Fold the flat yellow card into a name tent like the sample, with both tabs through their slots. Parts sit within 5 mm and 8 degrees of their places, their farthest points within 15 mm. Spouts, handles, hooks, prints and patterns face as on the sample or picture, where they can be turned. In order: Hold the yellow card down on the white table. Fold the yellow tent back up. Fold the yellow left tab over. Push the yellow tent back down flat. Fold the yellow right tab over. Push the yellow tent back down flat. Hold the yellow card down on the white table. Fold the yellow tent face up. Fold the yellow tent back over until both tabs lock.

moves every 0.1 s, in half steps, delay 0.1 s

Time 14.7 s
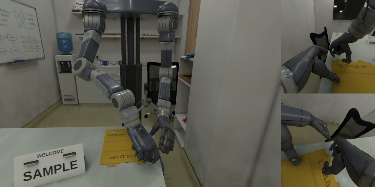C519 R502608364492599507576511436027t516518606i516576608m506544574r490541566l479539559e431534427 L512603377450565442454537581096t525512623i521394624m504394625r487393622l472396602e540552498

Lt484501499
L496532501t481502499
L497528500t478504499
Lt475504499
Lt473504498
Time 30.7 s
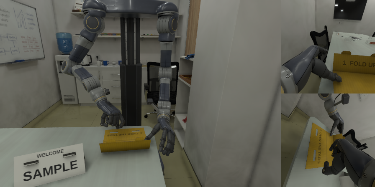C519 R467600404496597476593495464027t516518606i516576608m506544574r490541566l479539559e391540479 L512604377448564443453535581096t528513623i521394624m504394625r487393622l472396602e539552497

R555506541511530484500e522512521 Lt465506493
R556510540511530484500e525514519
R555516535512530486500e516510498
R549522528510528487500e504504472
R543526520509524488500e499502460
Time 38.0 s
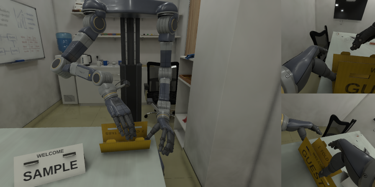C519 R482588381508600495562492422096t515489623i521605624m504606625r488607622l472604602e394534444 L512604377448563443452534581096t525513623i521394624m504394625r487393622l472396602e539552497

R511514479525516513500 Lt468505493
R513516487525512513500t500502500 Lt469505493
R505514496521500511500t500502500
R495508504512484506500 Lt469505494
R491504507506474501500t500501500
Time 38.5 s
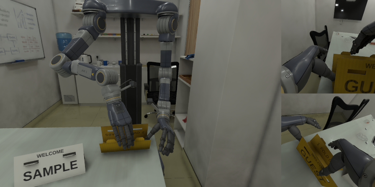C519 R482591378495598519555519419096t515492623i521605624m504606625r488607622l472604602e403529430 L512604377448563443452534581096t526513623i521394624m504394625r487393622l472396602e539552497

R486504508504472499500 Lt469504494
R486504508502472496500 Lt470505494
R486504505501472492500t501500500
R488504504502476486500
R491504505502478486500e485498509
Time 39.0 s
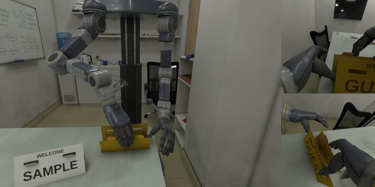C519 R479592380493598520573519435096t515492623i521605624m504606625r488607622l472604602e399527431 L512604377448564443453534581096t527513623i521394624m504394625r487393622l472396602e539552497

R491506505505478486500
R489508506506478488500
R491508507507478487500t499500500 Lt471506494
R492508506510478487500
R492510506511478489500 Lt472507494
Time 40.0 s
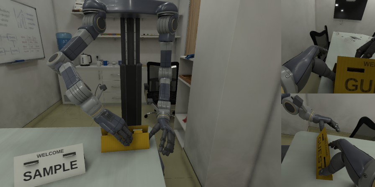C519 R474596384502594533595508470096t516492623i521606624m504606625r488607622l472604602e401528430 L512604377448564443453534581096t528513623i521394624m504394625r487393622l472396602e539552497

R499502498503490500500
R499502496504490499500 Lt474509494
R499502493505488496500
R499502493505486496500
R499502493505486496500
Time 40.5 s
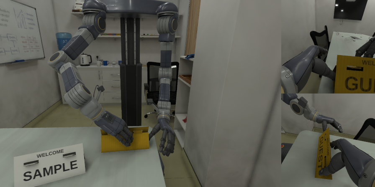C519 R474596383500593537598508480096t516492623i521606624m504606625r488607622l472604602e405526426 L513604377448564443453534581096t529513623i521394624m504394625r487393622l472396602e539552497

R498504494505488496500
R499502496502492496500t498500499
Rt496501499 Lt473508495
Rt494501499
Rt493502500
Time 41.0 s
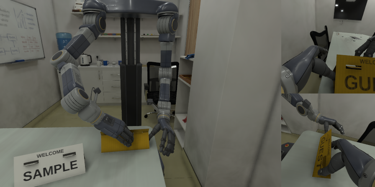C519 R474597382500592539599505488096t519492623i521606624m504606625r488607622l472604602e409525423 L513604377448564443453535581096t530513623i521394624m504394625r487393622l472396602e539552497

hold
Rt493502501 L501530507
L499518506497502492500t472509494
Rt493502500 L496504505494504495500
L497494502492504499500t473509494
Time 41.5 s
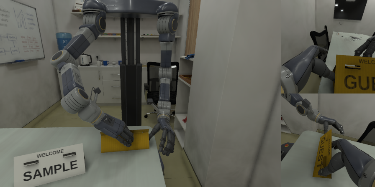C519 R474597382500592539599505488096t517492624i521606624m504606625r488607622l472604602e409525423 L512604377448563443453534581096t527513623i521394624m504394625r487393622l472396602e539552497

R500500503500500500500t494501499 L500488503491504502500t476506494
R498496504500512503500 L503484500491506505500t479502495
R497492502498522504500t498500500i500499500e471500518 L504482502489506506500t485500497
R495488504498526504500t502496500 L506482505491504505500t491498499
R494486502498526504500t504495500 L512484506495502504500t499499501
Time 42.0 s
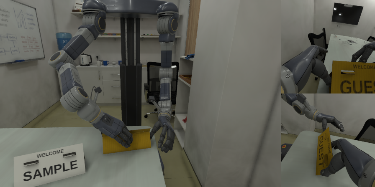C519 R474596382501592539598507480096t510494623i521605625m504606625r488607622l472604602e405526425 L511599376442557442454536581096t500520617i521394624m504394625r487393622l472396602e540552498

R493482501498520501500t504495500i500503499 L526486508497502502500t512495505
R489474496498514501500 L541488511t516494505
R484464492500514500500 L545480513502498496500t514494504
R478456492500516500500i500503499 L544468511505496491500
R474450492500518500500e464484513 L540460509504494489500
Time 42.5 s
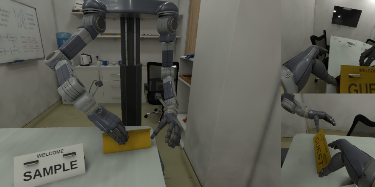C519 R470588380507593537591508460096t515488623i521603625m504606625r488607622l472604602e396525431 L521594378442557441455537581096t513513622i521394624m504394625r487393622l472396602e546551503

R468448495500520500500 L535456509504494489500
R462448497500520500500 L526456508505496491500
R462452499500518500500 L519458505504496492500
R464458503500516500500 L515468503502496493500
R466466506500516500500 L510476503502498496500
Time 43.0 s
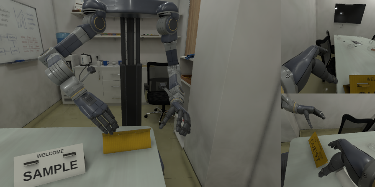C519 R461575378514593534583508444096t515488623i521605624m504606625r488607622l472604602e386522437 L529583380450564442454538581096t515512623i521394624m504394625r487393622l472396602e558548506

R473474508500512500500 L504488502
R481482508500508500500e483490511
R490490503 L501500502
hold
hold
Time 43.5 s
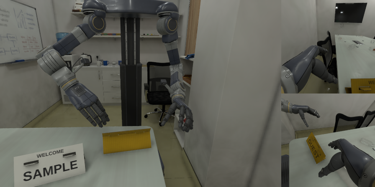C519 R456569379517593533578508437096t515488623i521605624m504606625r488607622l472604602e382520441 L530581380451565442454537581096t515512623i521394624m504394625r487393622l472396602e560547506

hold
hold
hold
R499498506 L501500504
R501498507
hold
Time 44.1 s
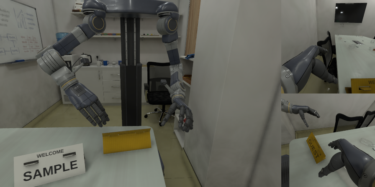C519 R456569380517593533578508438096t515488623i521605624m504606625r488607622l472604602e382521441 L530581380451565442454537581096t515512623i521394624m504394625r487393622l472396602e560547506

hold
hold
hold
hold
hold
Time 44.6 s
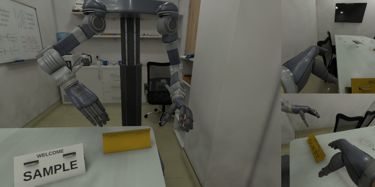C519 R456569380517593533578508438096t515488623i521605624m504606625r488607622l472604602e382521441 L530581380451565442454537581096t515512623i521394624m504394625r487393622l472396602e560547506

hold
hold
hold
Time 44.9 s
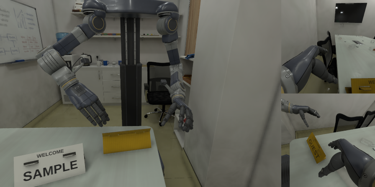C519 R456569380517593533578508438096t515488623i521605624m504606625r488607622l472604602e382521441 L530581380451565442454537581096t515512623i521394624m504394625r487393622l472396602e560547506

hold
hold
hold
hold
hold
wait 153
done
